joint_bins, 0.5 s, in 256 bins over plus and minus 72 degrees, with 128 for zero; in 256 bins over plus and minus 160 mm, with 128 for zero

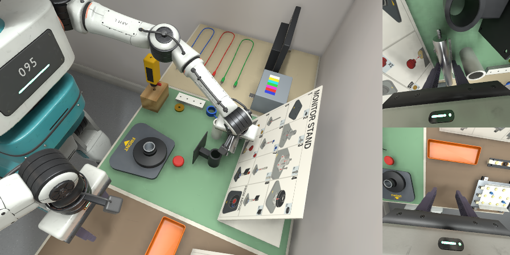R joints 118 49 -112 121 -75 81 -109, 380 -200 178, 0 0 -100, -8 -100 0, 62. L joints 83 8 -112 38 79 -85 -59, 624 266 23, 3 48 -88, -100 6 0, 38. Torso joints 362. Base. Camera 607 -271 770, -16 55 -82, 94 33 4

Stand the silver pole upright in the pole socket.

128 128 128 128 128 128 128 123 129 129 128 130 128 127 129 0 128 128 128 128
